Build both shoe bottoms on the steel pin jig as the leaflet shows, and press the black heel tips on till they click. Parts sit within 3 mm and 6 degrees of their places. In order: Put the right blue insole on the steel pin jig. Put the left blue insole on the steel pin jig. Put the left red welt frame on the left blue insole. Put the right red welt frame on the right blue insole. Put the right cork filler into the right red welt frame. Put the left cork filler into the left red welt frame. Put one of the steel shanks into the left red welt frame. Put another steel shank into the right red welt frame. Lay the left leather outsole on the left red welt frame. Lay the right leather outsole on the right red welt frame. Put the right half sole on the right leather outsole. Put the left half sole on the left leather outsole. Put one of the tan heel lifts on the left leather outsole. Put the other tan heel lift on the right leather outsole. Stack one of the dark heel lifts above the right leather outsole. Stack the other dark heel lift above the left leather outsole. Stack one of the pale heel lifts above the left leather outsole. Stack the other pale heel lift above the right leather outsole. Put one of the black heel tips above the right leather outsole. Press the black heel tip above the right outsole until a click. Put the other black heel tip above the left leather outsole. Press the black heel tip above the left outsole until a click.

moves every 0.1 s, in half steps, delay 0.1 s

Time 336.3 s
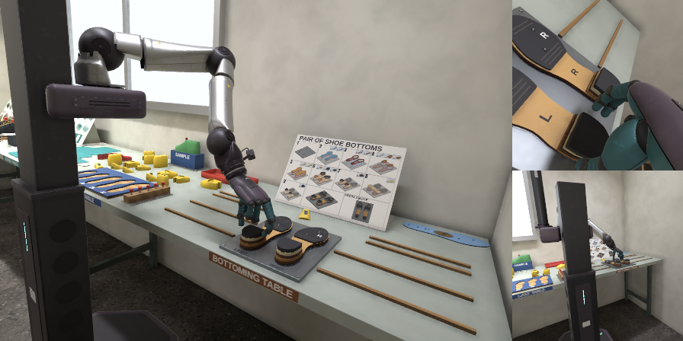C513 R503574427500600500582500443065t515507625i524586626m506586626r490540564l479539558e466462504

R496380499e479378494
R496388499e474380488
R498416500e478408489
R498452500
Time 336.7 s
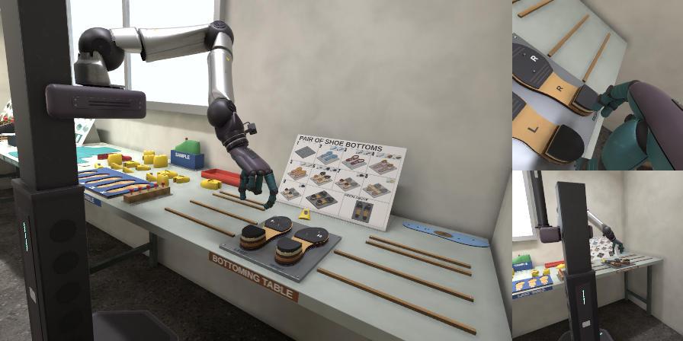C513 R503554427500600500582500443065t515507625i524586626m506586626r490540566l479539559e463442503

hold
hold
R498498500
hold
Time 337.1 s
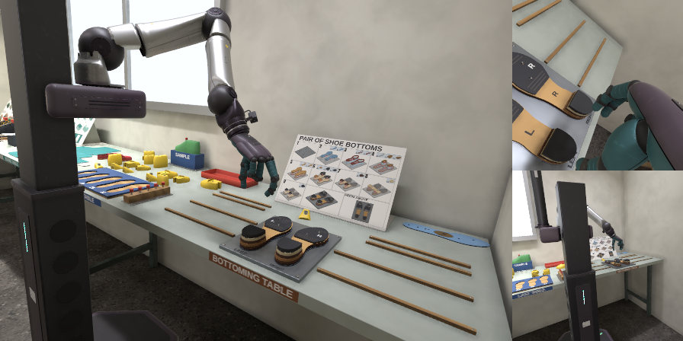C513 R503550427500600500582500443065t515507625i524586626m506586626r490540566l479539559e462440502

hold
hold
hold
hold
